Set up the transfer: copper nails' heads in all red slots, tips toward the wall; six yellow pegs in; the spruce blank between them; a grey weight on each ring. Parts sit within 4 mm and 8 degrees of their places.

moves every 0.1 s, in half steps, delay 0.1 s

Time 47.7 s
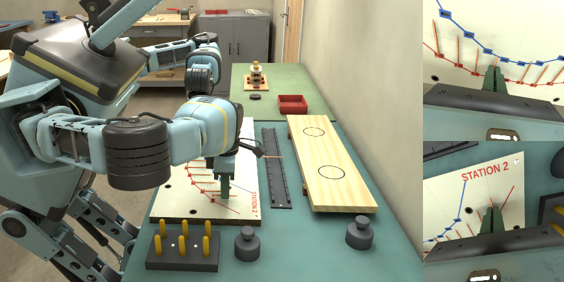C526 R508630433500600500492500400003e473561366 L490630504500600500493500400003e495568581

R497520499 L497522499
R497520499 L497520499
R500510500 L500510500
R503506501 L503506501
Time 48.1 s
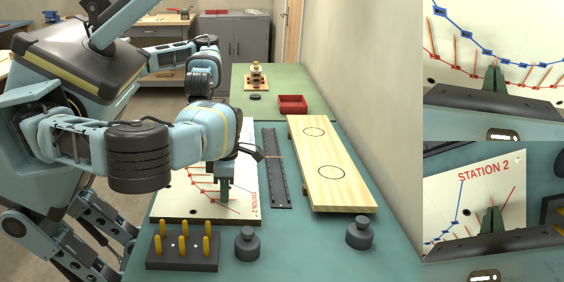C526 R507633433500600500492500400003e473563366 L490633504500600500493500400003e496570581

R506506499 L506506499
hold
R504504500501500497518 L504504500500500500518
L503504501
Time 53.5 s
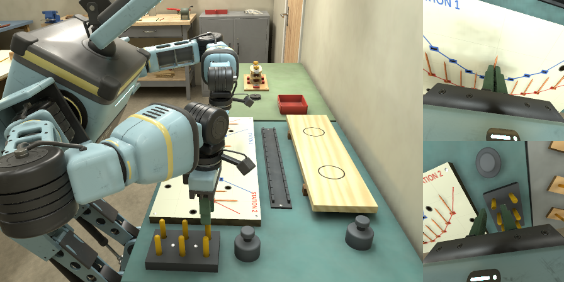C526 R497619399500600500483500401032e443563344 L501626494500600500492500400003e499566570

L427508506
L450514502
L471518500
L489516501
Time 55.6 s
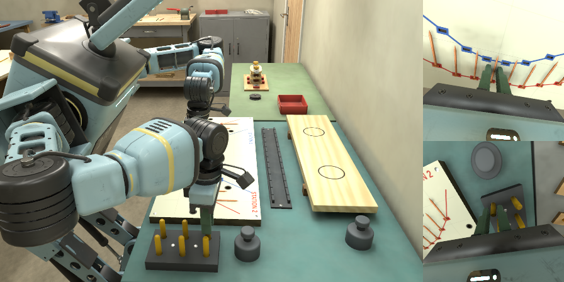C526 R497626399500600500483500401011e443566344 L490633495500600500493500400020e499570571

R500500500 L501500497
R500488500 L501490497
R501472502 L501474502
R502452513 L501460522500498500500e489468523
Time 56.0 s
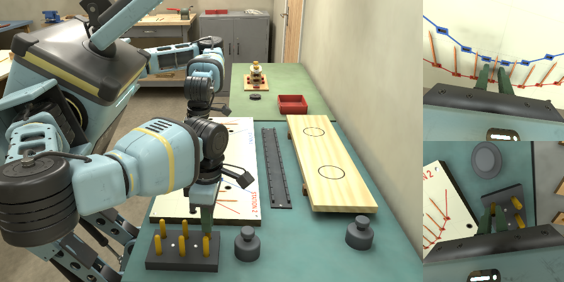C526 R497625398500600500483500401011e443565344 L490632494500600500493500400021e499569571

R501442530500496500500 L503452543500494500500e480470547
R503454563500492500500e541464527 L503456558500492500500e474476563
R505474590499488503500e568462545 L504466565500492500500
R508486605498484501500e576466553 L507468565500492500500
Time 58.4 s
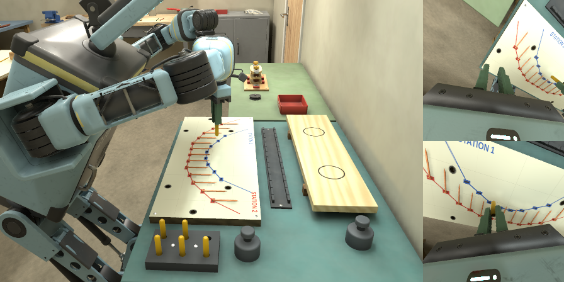C526 R504612507500600500541500409011e489552432 L495596571500600500526500404021e445567625

hold
hold
B500501500
B499504500
B498510500
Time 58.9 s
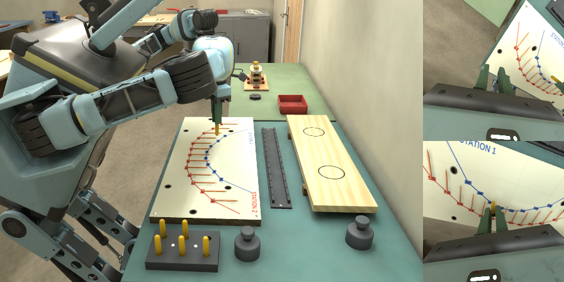C526 R504612508500600500541500409011e489552433 L495596572500600500527500404021e445567625

B497515500
B497520500
B496524500
B495527500
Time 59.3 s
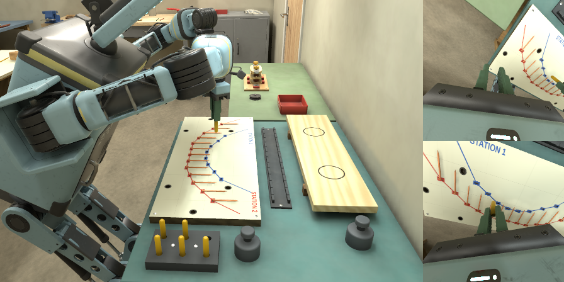C526 R503612516500600500541500409011e489552441 L494596580500600500527500404021e445567634

B495530500
B495533500
B494535500
B494536500
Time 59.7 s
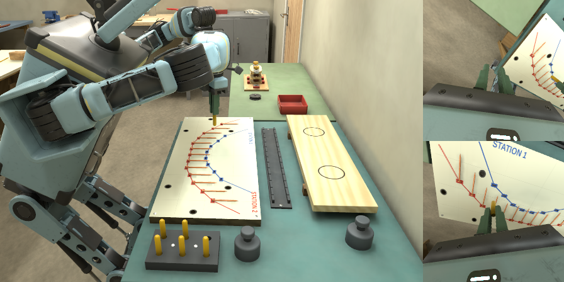C526 R501612531500600500541500409011e487552456 L493596595500600500527500404021e443567648

B494536500
B493536500
B493535500
B494533500
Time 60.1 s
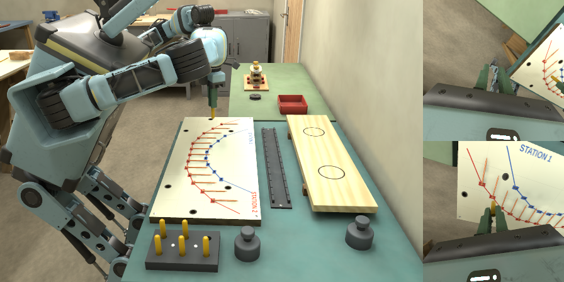C526 R500612547500600500541500409011e486552472 L491596611500600500527500404021e442567664

B495530500
B496528500
B496524500
B496520500
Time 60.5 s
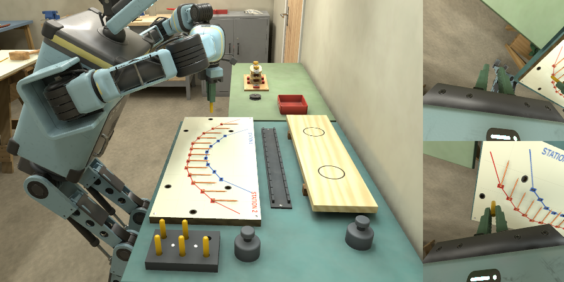C526 R499612560500600500541500409011e485552484 L490596624500600500527500404021e440567677

B497516500
B498511500
B499505500
hold
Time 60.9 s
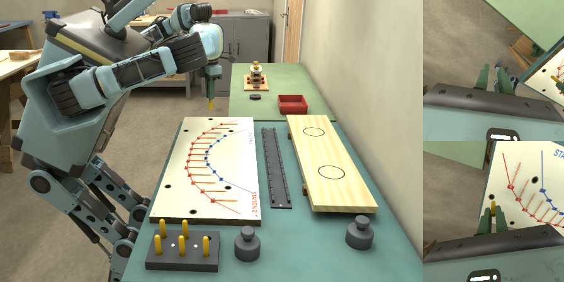C526 R498612565500600500541500409011e484552489 L489596629500600500527500404021e440567682

hold
hold
hold
hold
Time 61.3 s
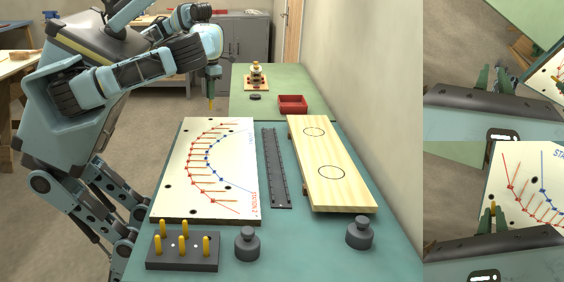C526 R498612564500600500541500409011e484552489 L489596628500600500527500404021e440567682

hold
hold
R498528505
R496554511
R497550508
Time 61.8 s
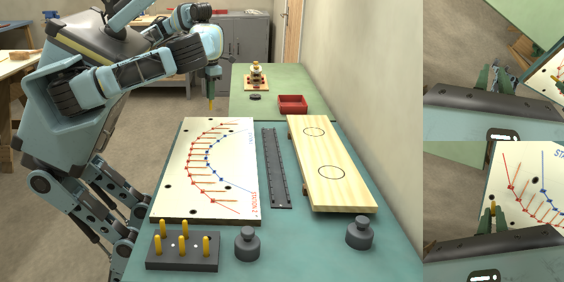C526 R498616565499600500542500409011e485555490 L489596628500600500527500404021e440567682

R502530504
R500522500
R500520500
R500522500
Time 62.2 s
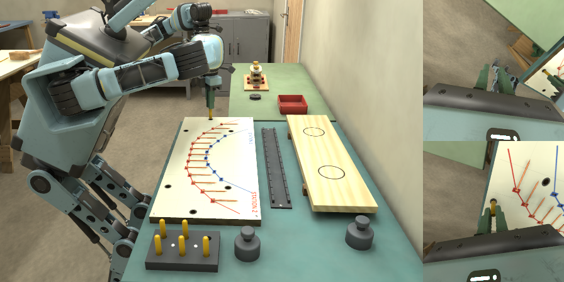C526 R498623566500600500541500409011e485558491 L489596628500600500527500404021e440567682

R500522500
R500514500
R500506500500500500520
hold
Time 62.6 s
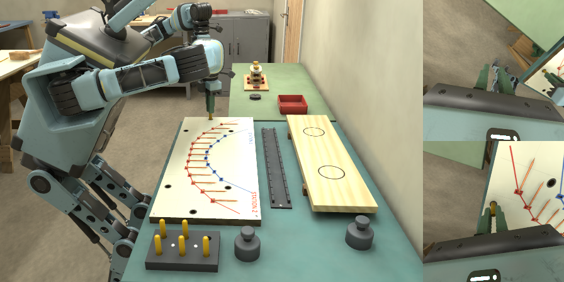C526 R498626566500600500541500409011e486560491 L489596628500600500527500404021e440567682

hold
hold
R500498500
R500488500
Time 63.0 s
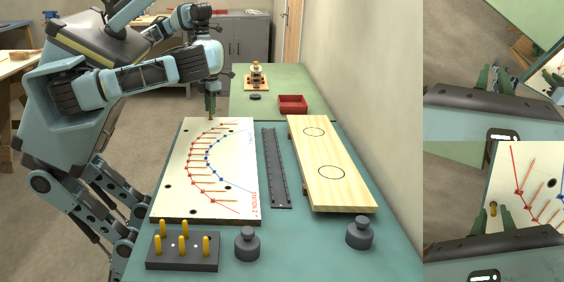C526 R498627566500600500541500409031e486560491 L489596628500600500527500404021e440567682

R501472497
R499454483500502500500
R496446464500504500500
R495460434500508500500e498466430
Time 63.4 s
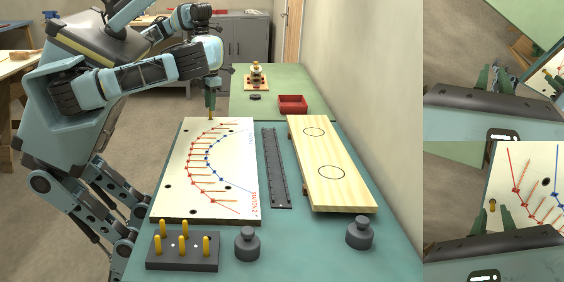C526 R497619563500600500541500409031e485555486 L489596629500600500527500404021e440567682

R493478406500512500500e497470409
R492490395500514500500
R493498392498514501500
R493502392499516503500
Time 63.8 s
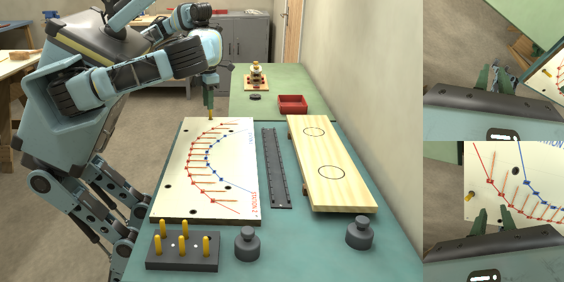C526 R496615543500600500532500405031e484551465 L489596628500600500527500404021e440567682

R492500393501518502500
R492500393500518500500e466494401
R492500393498518501500e459492404
R492500393498518501500
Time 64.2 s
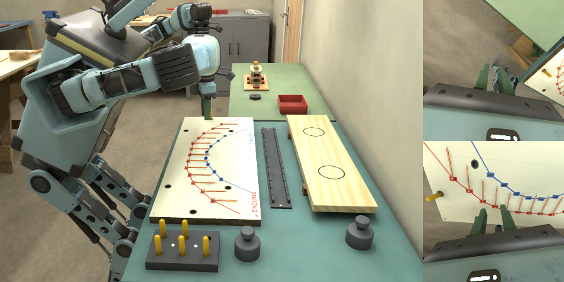C526 R494615520500600501520500402031e477550442 L489596628500600500527500404021e440567682

R493500392498520501500
R494500394498520501500
R492500395500520500500e436512415
R492500393500522500500e428512419
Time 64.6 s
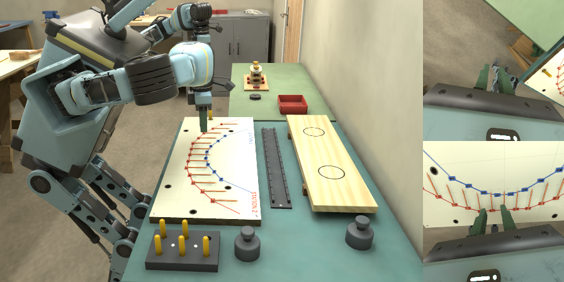C526 R492615496500600500505500400031e464553422 L489596628500600500527500404021e440567682

R492500393500522500500e426518427
R492500393498520501500e421518431
R492498393498520501500
R494498394498522501500
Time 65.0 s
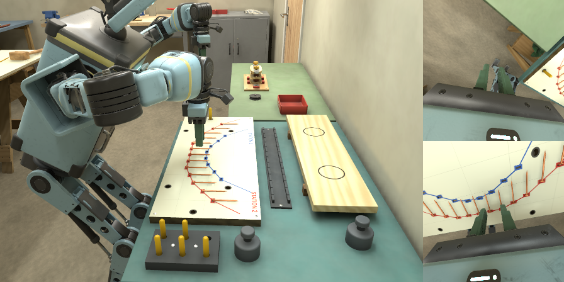C526 R490615473500600500489500401031e446557407 L489596628500600500527500404021e440567682

R494500394500520500500
R492500395500518500500
R492500395497518499500
R494500394497520499500e428522474
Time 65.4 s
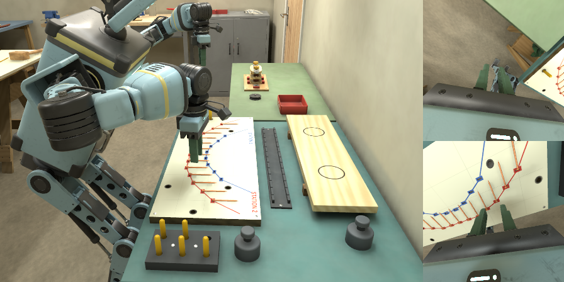C526 R489615450500600501474501404031e429564398 L489596628500600500527500404021e440567682

R493500392498518501500e436518482
R494500394500516500500
R493500392500516500500
R492500393498514501500
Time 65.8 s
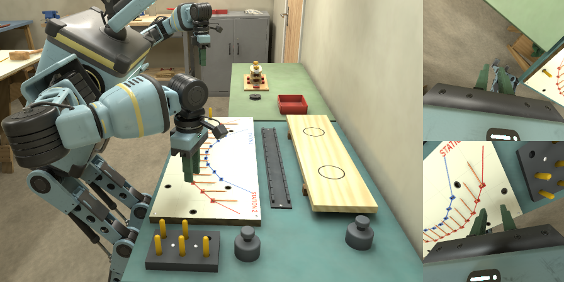C526 R487615426500600501461501408031e416569394 L489596628500600500527500404021e440567682

R493502397498512501500
R495506410497510499500
R496508427499508498500
R497512451
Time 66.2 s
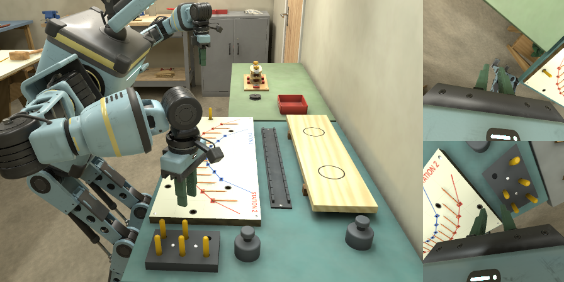C526 R485616405500600500453500412031e409573394 L489596628500600500527500404021e440567682

R498516472
R499514489498500501500
R501508497
hold
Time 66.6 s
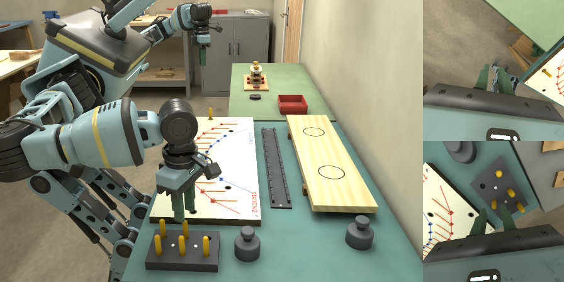C526 R485618399500600500452500412031e409573394 L489596628500600500527500404021e440567682

R500502500
hold
hold
R498512501
R496526502
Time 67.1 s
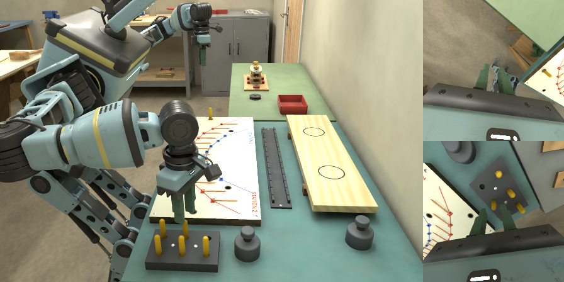C526 R485619399500600500452500412031e408573394 L489596628500600500527500404021e440567682

R498532501
R498528501
R500522500
R500514500
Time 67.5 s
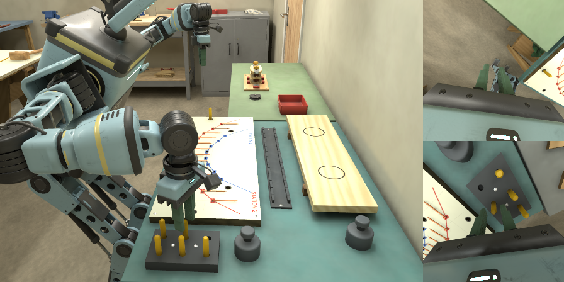C526 R484625399500600500452500412031e408574393 L489596628500600500527500404021e440567682

R500506500
R500502500
hold
R500500500500500500470
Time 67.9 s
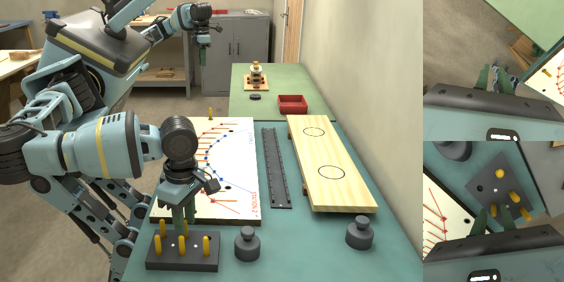C526 R484627399500600500452500412031e408575393 L489596628500600500527500404021e440567682

hold
hold
hold
hold
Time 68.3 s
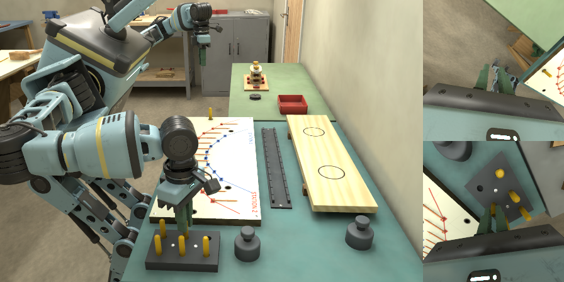C526 R484627399500600500452500412011e408575393 L489596628500600500527500404021e440567682

hold
R500492500
R500480500
R501462506
R505446520500498500500
R511448546500494500500
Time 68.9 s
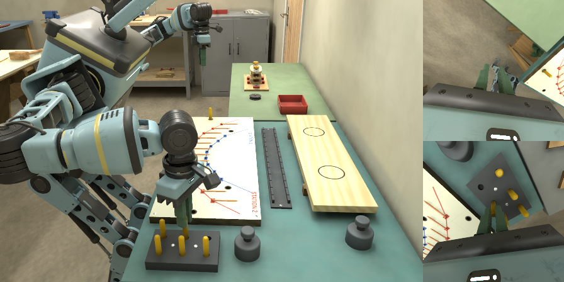C526 R484621400500600500452500412011e409573394 L489596628500600500527500404021e440567682

R519464577500490500500
R524484597500488500500e543474506 Le499500498
R523496604501486502500
R523498604503484501500
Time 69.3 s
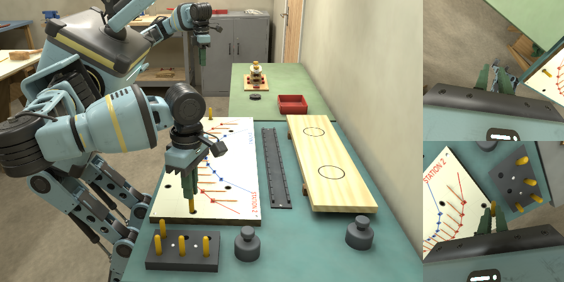C526 R489614418500600499459499409011e418568395 L489596628500600500527500404021e440567682

R522502602502484499500
R525500603502482499500e565472520
R525500603500482500500e569470525
R523500604500480500500e575470533
